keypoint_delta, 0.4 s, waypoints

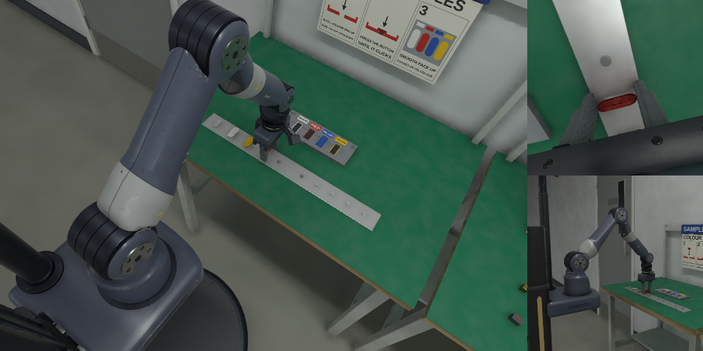R 72 823 620, 0 100 0, -57 0 -82, 44. Base. Camera 849, 6 84 54, 100 -7 0

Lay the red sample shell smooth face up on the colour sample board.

R485496511496500496502500503 B500500500
